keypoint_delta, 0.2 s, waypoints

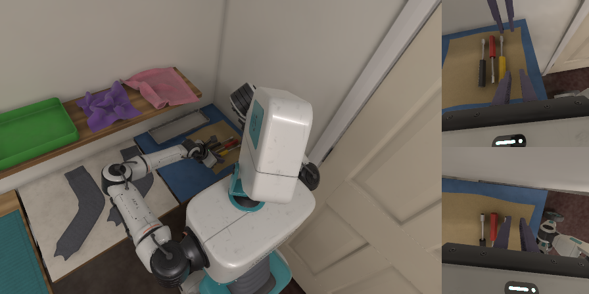R 239 976 823, -2 100 -1, 59 0 -81, 21. L 114 974 720, 54 74 40, 59 1 -81, 21. Base. Camera 1020, 9 77 63, 99 -12 0

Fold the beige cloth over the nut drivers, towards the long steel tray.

R510507489500499498500499498 L500502491500501499500501499 B500500500
